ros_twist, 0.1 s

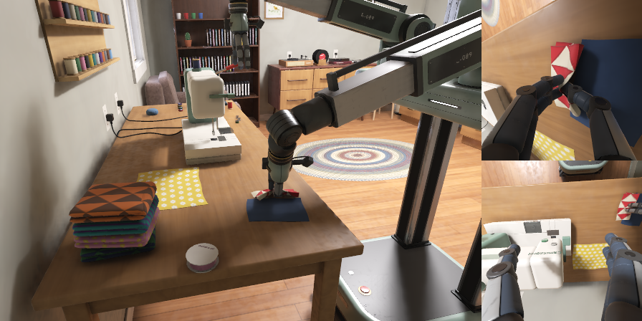R 622 -223 338, 0 0 -100, 0 100 0, 126, tips 0 -75 146, 12 74 147, -12 74 147. L 595 107 32, -11 -51 -86, 18 84 -52, 0, tips 0 8 147, 12 -4 148, -12 -5 148. Camera 835 818 432, -18 -90 -39, -98 21 -2

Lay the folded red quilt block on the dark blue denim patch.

right_twist: {linear: {x: 0.000, y: 0.000, z: 0.000}, angular: {x: 0.00, y: 0.00, z: 0.00}}
right_gripper: {position: 0.126}
right_thumb: {thumb_x: 0.000, thumb_y: 0.000, thumb_z: 0.000}
right_index: {index_x: 0.000, index_y: 0.000, index_z: 0.000}
right_middle: {middle_x: 0.000, middle_y: 0.000, middle_z: 0.000}
left_twist: {linear: {x: 0.032, y: 0.139, z: -0.014}, angular: {x: 0.28, y: -0.09, z: -0.03}}
left_gripper: {position: 0.000}
left_thumb: {thumb_x: 0.000, thumb_y: 0.000, thumb_z: 0.000}
left_index: {index_x: 0.000, index_y: 0.000, index_z: 0.000}
left_middle: {middle_x: 0.000, middle_y: 0.000, middle_z: 0.000}
